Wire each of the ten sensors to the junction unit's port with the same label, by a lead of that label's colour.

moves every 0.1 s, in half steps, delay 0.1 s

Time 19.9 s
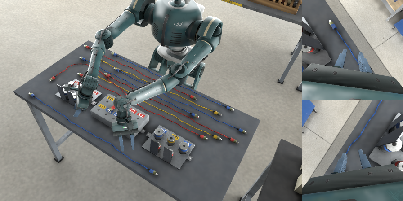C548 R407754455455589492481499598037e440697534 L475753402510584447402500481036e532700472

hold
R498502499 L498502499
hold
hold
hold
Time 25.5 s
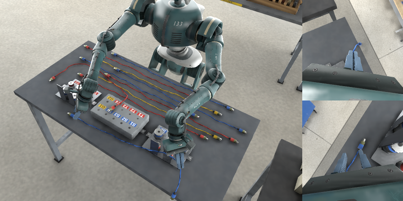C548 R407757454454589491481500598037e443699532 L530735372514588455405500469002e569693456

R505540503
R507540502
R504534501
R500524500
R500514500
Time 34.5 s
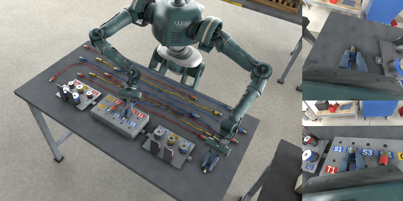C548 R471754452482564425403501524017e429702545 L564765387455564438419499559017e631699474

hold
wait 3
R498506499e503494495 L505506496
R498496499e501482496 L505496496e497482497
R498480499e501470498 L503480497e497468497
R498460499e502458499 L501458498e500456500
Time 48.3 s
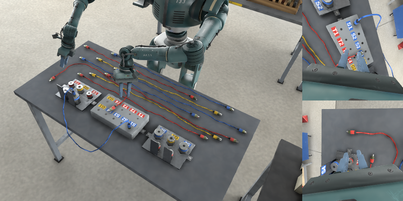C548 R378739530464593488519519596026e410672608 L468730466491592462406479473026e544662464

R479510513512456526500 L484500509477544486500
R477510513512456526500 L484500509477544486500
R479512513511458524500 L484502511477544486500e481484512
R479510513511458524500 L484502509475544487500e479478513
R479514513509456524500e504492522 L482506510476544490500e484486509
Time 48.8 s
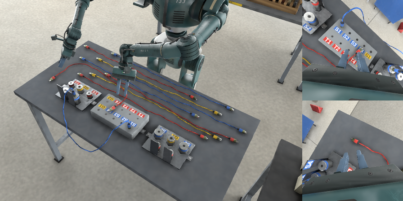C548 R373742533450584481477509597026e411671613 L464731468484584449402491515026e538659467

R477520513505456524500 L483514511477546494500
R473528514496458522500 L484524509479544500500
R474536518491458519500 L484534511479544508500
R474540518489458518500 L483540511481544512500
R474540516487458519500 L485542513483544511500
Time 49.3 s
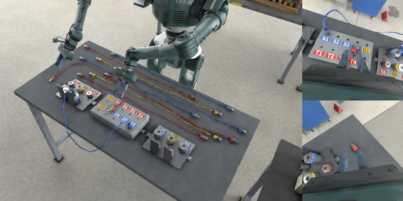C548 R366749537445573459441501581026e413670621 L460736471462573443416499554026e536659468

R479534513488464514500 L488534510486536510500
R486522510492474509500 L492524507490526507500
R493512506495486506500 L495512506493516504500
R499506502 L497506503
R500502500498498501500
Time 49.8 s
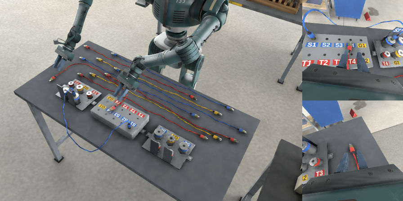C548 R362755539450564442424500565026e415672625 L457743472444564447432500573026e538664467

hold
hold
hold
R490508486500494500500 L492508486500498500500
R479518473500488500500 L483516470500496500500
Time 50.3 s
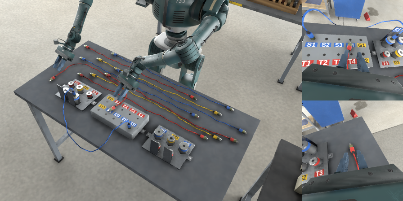C548 R362755539451564441423500564026e415673625 L457743472444564447432500573026e538664468

R472528460502484499500 L475524457500496500500
R472532460502484499500 L474526456500496500500e505534503
R479530471500488500500 L482530468e504542505
R492532486500494500500 L492532481
R496528495 L496526495
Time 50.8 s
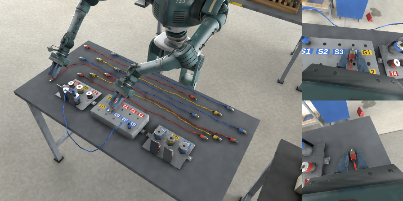C548 R356763531458564436416500554026e413678614 L452750463446564446429500571026e538671469

R498524499 L498522499
L499512498
R501504498 L500504500
hold
R500502500500500500474 L500504500500498500474
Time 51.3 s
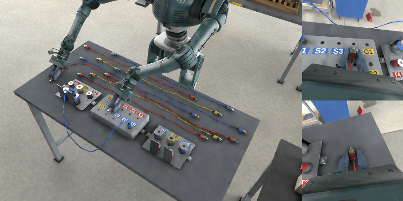C548 R356767530459564435416500554026e414683611 L451753463445564446429500571026e537674470

hold
hold
hold
hold
hold
R499490496500510500500 L503494495505494494500
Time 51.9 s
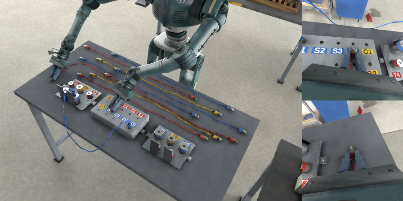C548 R356767530459564435416500554016e414683612 L451753463445563445429499571016e537674470

R500480492502524499500 L500482494510488491500
R502462487501542498500 L494460495519480486500
R504450486503558495500 L493446498524474482500
R506442486503568495500 L491434498530468481500
R510440485504570493500 L495434497532466480500
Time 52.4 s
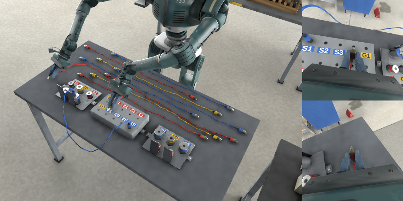C548 R356760528444566450434501575016e412678611 L450746462459574447420499560016e535668470

R518432482502566487500 L504430493533460486500
R527422477500560479500 L518426484531454493500
R538412472497550468500 L536424473532446501500
R547404467492544461500e496484478 L547420463531438507500e538460472
R552398464489542457500e491464463 L554420459533434511500e547460467
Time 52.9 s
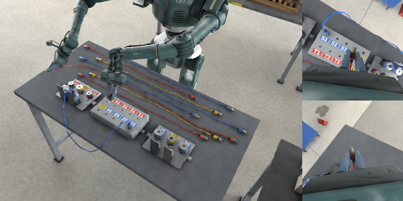C548 R362741523437576485484506599015e410674601 L453727459484591461403493525016e534659470

R554396463489542455500 L555418461531434512500
R553392461489542455500 L555418461531434512500
R555396461489540455500 L553418459531434512500
R553396459489540457500 L553418459531434512500
R554396459489540457500 L551418460533434511500
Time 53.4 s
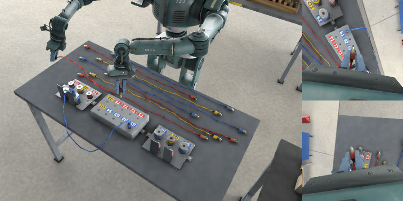C548 R376714513468595494524514596015e409666590 L467706449490598481408484464016e548650462

R556394458489542455500 L551418460533434511500e546472486
R556394456487542456500 L551418460531436512500e547470488
R557400454486542460500 L552424457527436513500e553476488
R560416449485542465500 L557436452523434514500e561486488
R565446437484548474500 L566460441516434518500e579496485
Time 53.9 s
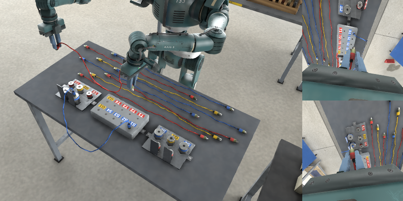C548 R390686502504599489562507578015e411657576 L481684439484599502446493416016e561644458

R570478427482554480500e507504481 L576484427508434521500e594506485
R577500416480560487500e505516488 L586504418502432522500e607518489
R581510413479562492500 L591510414500432521500e610520498
R580514411477562494500 L593514412498432521500e602518505
R579514414477562494500 L591514412496432522500
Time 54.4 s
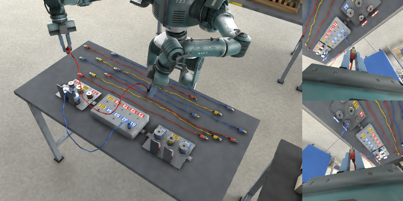C548 R409680483510594468592504539015e413658569 L501680420466594494505496400016e585646456

R579518416479560492500 L588518417496434520500
R581522422479556494500 L577522429495440518500
R587540436482544497500 L547540455496454516500
R598558450485530498500 L516556483496468514500
R604574463487518500500 L490574509495482510500
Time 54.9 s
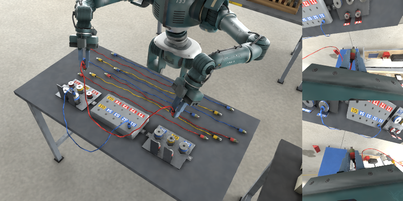C548 R431686463493587451599502490015e418664559 L521686401459586471557499418016e604651459

R607582468490510501500e533544463 L477580521494488508500e513522500
R612586471490508501500e539544461 L471584528493492506500e502522501
R612586471490508501500e548546457 L469584528493492506500e498524499
R610586471490508501500e557550454 L471586529493492506500
R610586469490508503500e565550453 L471586529494492508500
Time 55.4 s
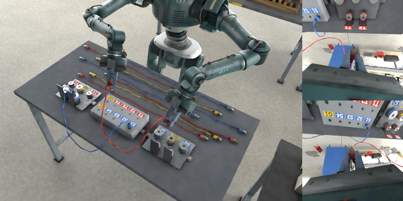C548 R459707454487582444598501478015e428676548 L516707405457582461567499426016e607658459

R603586474490508503500e570550456 L473584527494492508500
R591582477492506502500e566546468 L475580522495492506500
R563578487494504500500e549542483 L482574516497496503500
R534572496 L492568507499498502500
R516568504498500501500 L496564501
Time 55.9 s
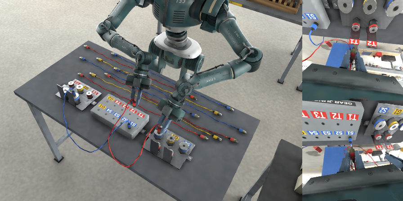C548 R484728448482577439596501472015e444688539 L509728411456577455572500430016e602667458

R508562506 L498558499
R504546505 L499544498
R501530504 L500528500
R501514502 L500512500
R501506502
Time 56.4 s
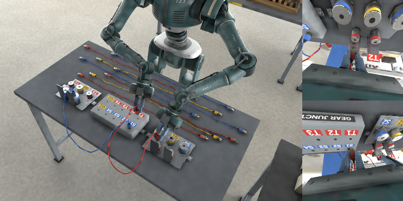C548 R486742449482576438596500472015e448695540 L508741411456577454572500431016e600673459

L500502500
hold
L500500500
hold
hold
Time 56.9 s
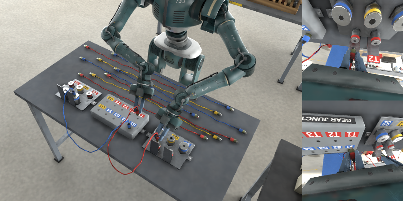C548 R486743449482576438596500472015e448696541 L508742411456577454572500431016e599673459

R500508500 L500508500
R500516500 L500518500
R502524499 L500524500
R502524499 L499524498
R500522500 L499522498
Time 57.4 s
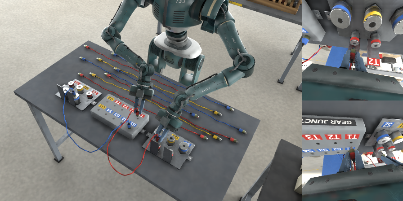C548 R486746449482577438596500472015e449697541 L508745411456577454572500431016e599675459

R498520501 L500520500
R501518502e502500499 L500516500
R501512502 L500512500
R498510501
L500510500
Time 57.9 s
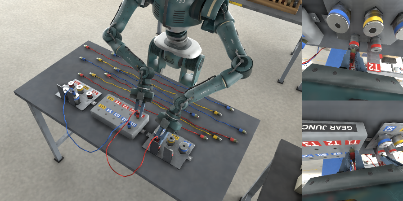C548 R487750449482576438596500472015e450698541 L508749410455577454572500431016e597677459

R498508501
hold
L500510500
R498514501 L500516500
R498520501 L500522500
R498526501 L500528500e489506499
R498530501 L500532500
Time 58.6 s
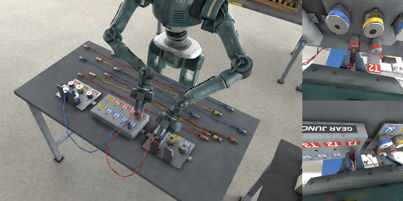C548 R487751449482576437596500472015e450698541 L508750410455576454572500431016e597678459

R498534501 L500538500
R498536501 L500542500
L500542500
hold
hold
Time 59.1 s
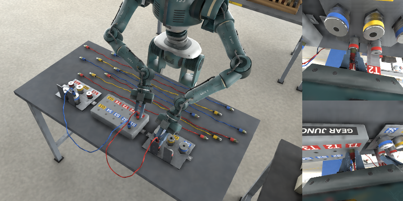C548 R487752449481574436596500472016e451699542 L508751410454575452572500431016e597678460

R498524501 L500524500
R498514501 L500514500
R498504501 L500504500
R498496501 L500496500
R498494499 L500494500
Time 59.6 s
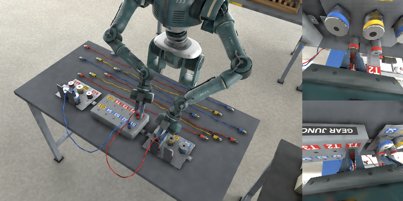C548 R487752449482576437596500472016e450699542 L508751410455577454572501431016e597678459

hold
hold
R498494501498500501511 L500494500500500500510
hold
hold
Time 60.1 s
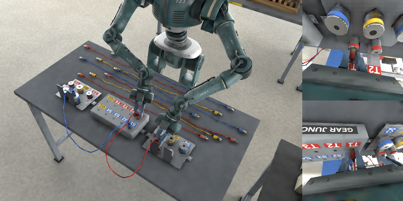C548 R486752449482577438596500473023e450699542 L508750410455577454572501431024e597677459

R500502500
R501496504502500499500 L506496505
R505484515504498499500 L512484513501502498500
R506466534508494500500 L522466525504508493500
R504452555514488498500e456474513 L534452538509514487500
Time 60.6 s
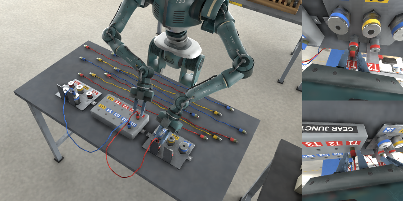C548 R487749451483578439596500473027e449698542 L510748412456578455571500430026e599676459

R486448573522482498500 L541450548513520481500
R463458586531476499500 L541460554515526475500
R444468592535474500500 L540472557516530470500
R433476597540472501500 L540478557517532466500e506468498
R427480599540470501500 L540482557519532465500e501470498
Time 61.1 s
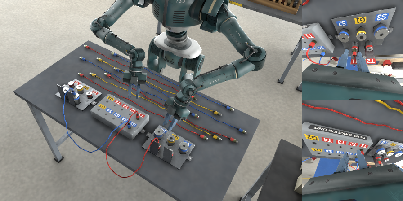C548 R479738471493590457600504492027e433690550 L520737425466590474554496416026e607666460

R423478600542470500500 L540482557518534463500e494472495
R424478602542470500500 L540482557518534463500
R425478604542470502500 L539482555518534463500
R425484604541470504500e462460553 L539488555516532464500
R425494604540472507500e466462554 L539498553510532464500
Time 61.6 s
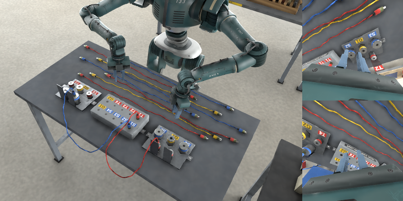C548 R459733498499600490598503521027e419680564 L531732440492600495525497403026e606659459

R425506606536472510500e473476556 L538508549504532463500
R426518610536472514500e479486554 L535518546499530463500
R425524612535472519500 L533524547497530463500
R424524610533472519500 L533524547497530463500
R426524608533472519500 L532524545497530463500
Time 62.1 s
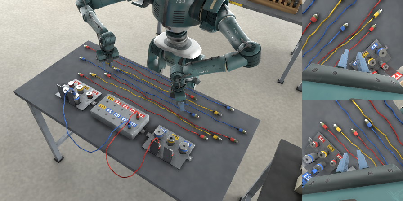C548 R440736525485597519589505546027e412674579 L540736453524597494496495400026e599658457

R426524608533472519500 L532524545497532463500
R427524605533474519500 L530526543495532464500
R425524606533474519500 L530526543495530464500
R426530601531474520500e496492551 L527530540494530464500e433522499
R425538593527474521500 L524538532492530467500e432530502
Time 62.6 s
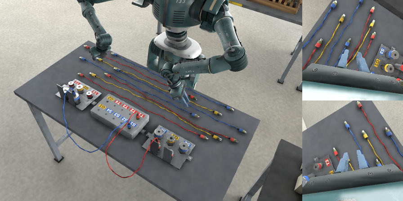C548 R420742553462584539574502567027e409673594 L548743464551584480468497405026e586662455

R428546580523474522500 L521546527489528470500e429538507
R430552573521476523500 L517552522488526472500
R440546558518480520500 L511548517489522478500
R460532539513484515500 L505534511491516484500
R477518521507490508500 L504518505495510491500
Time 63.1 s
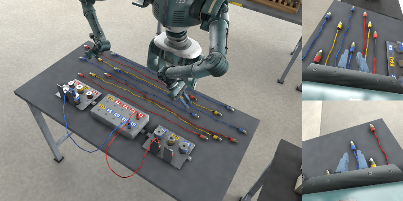C548 R403754572439567544559500581027e410674603 L553754470563567460447499415026e568672457

R490508509 L503510503
R497502503 L502504501500500500500
hold
hold
hold
R488508508500496500500 L512506490
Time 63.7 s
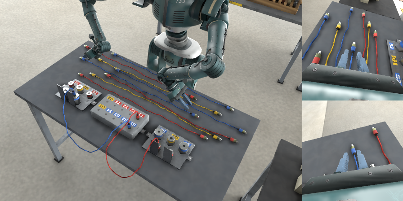C548 R401756574436564543556500583027e410674605 L553756470563564457444499417026e565675458

R476518518500492500500 L523514479
R467526529500490500500 L533522469
R466530527500490500500 L535528469
R475532520 L527532477
R486532510500496500500 L513530488
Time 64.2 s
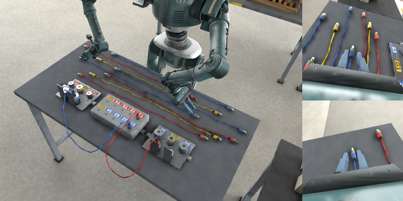C548 R395760578434564539551500586027e411674609 L559760465563564457444500417026e571675457

R495528504 L505526496
R496522501 L502522499
R500512500
R499504498 L500504500
hold
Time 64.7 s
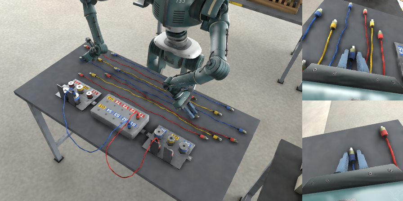C548 R393767580433564538549500587027e411677608 L561766463564564457444499417026e571678458

R500500500500500500474 L500504500500500500474
R500500500
hold
L502506499502500501500
hold
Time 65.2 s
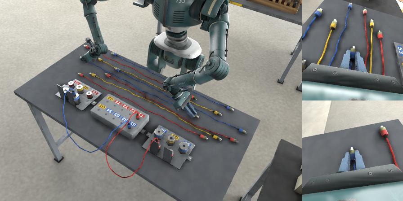C548 R393767580433564538549500587016e411677607 L561766463564564457444499417016e571679458

hold
R503484495497504497500 L496488501504498505500
R507464489495506491500 L490468503507496510500e516466489
R511432482490510486500e496454535 L480434504509492516500
R514412477484516480500 L470410505511488522500
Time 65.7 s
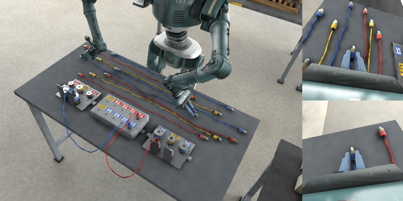C548 R394762578437568538552500586016e411675610 L559762464561568460446499416016e573676457

R507402469479522477500 L460402499512482528500
R498406465475526478500 L455406495511480530500
R487410458471532479500 L448410488508476535500
R481416456468534483500 L443416484507474538500
R478418454466536483500 L442418480507472538500
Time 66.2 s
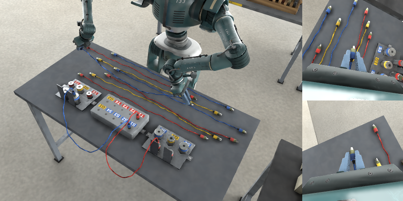C548 R393737569460586532570507571016e412663621 L548737463545586476462494408016e586659455

R480418454465536481500 L442418480506472536500e533460507
R477416452465536481500 L440418480507472538500
R477416451466536483500 L440416480505474538500
R477416452466534483500 L439416478505474538500
R477414451465534481500 L439416478507472538500
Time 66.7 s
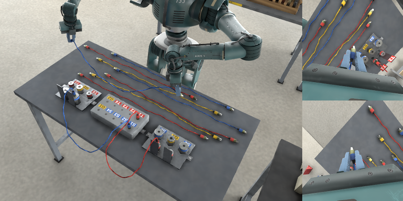C548 R388715557482598512590511541016e413658624 L533715458517598489488491401016e596649457

R477414451465536481500 L439416478507472538500
R476414449466536483500 L437416477505472538500e510480505
R475422445466536485500 L432422476505472536500e501476504
R472434440467536489500e492484473 L426436474502474535500
R469462426471536494500e493486471 L408462471498474530500
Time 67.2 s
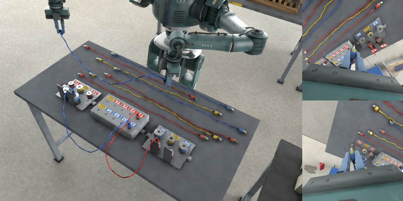C548 R382694543498599485600504508016e412655621 L516694452485599495515497401016e599644458

R469486415473538500500 L390486468495472526500
R466506408476538503500 L378506468493470525500
R465512404477538507500 L373512467490470524500
R465516402477540507500 L371516465488470522500
R468516405475540507500 L373518467490470522500e399508503
